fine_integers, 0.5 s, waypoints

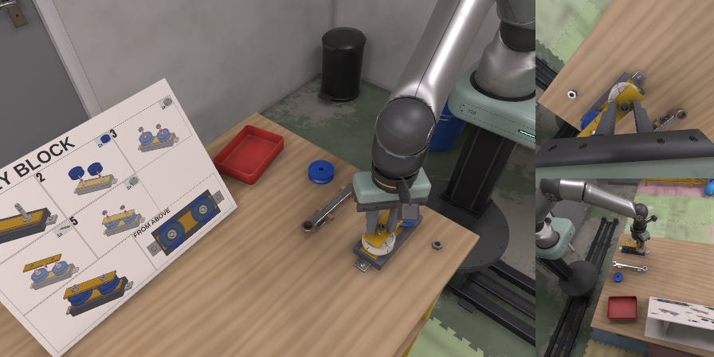R 671 36 79, 0 0 -100, 76 -65 0, 26. Camera 1095 220 662, -46 -52 -72, -70 71 -6
67148,3613,7918,28559,13063,-8,2619

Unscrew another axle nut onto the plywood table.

67189,3712,7936,28524,13134,18,1319
